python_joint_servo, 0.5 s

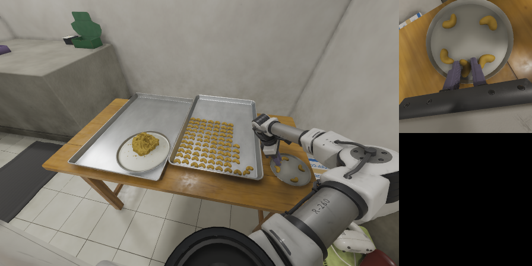R joints 48 100 -116 90 -102 92 141, 762 -207 21, -11 -57 -81, -99 17 1, 22. Torso joints 521. Base. Camera 248 25 616, 68 22 -70, 30 -95 0
arm.servo_j([0.844, 1.754, -2.026, 1.566, -1.774, 1.602, 2.454])
arm.gripper.move(0.022)
torso.move(0.521)
base.move(0.000, 0.000, 0.000)

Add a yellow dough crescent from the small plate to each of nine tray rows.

arm.servo_j([0.845, 1.754, -2.026, 1.567, -1.774, 1.602, 2.454])
arm.gripper.move(0.015)
